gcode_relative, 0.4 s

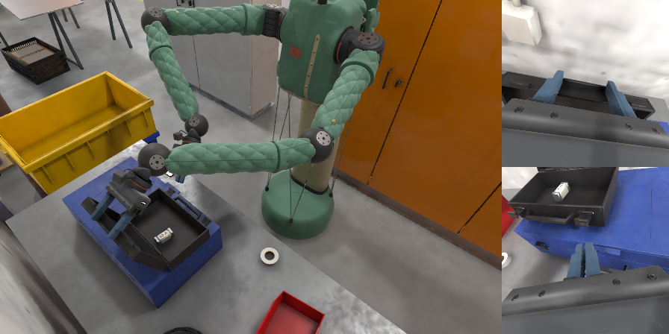R 921 16 161, 79 36 -50, 41 -91 0, 4. L 1227 125 327, 88 -2 -48, -2 -100 0, 72. Camera 1326 707 1021, -52 -46 -72, -66 75 0

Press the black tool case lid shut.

T1 G91 G1 X-1.2 Y0.0 Z0.9 A0.0 B0.0 C0.0 S6.9
T2 G91 G1 X-82.4 Y1.7 Z15.9 A0.1 B3.3 C-0.5 S67.9
